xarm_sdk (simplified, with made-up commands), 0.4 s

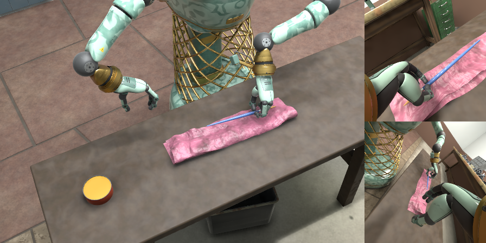R 322 -396 613, 1 -1 -100, 26 97 0, 46, tips 13 10 105, 18 68 105, 3 68 105. L 399 -88 489, -2 -31 -95, -100 6 0, 0, tips 15 -29 91, 16 -45 92, 5 -38 53. Camera 1089 -563 1432, -61 23 -76, 42 90 -7
right.set_servo_cartesian([321.9, -395.6, 612.8, -179.8, 0.4, 165.2])
right.set_gripper_position(488)
right.move_thumb(13.2, 9.6, 104.9)
right.move_index(17.9, 68.4, 105.3)
right.move_middle(3.2, 68.5, 105.1)
left.set_servo_cartesian([399.3, -87.5, 489.1, 179.8, -18.1, -93.2])
left.set_gripper_position(0)
left.move_thumb(14.8, -28.8, 90.9)
left.move_index(15.8, -44.5, 92.1)
left.move_middle(5.5, -37.9, 52.9)

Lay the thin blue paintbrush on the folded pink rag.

right.set_servo_cartesian([322.0, -395.7, 612.8, -179.8, 0.4, 165.2])
right.set_gripper_position(486)
right.move_thumb(13.1, 9.9, 104.9)
right.move_index(17.8, 68.6, 105.3)
right.move_middle(3.3, 68.6, 105.1)
left.set_servo_cartesian([396.0, -97.8, 485.8, 179.8, -16.0, -88.0])
left.move_thumb(15.3, -36.4, 87.4)
left.move_index(17.3, -37.2, 87.7)
left.move_middle(5.5, -37.9, 52.8)
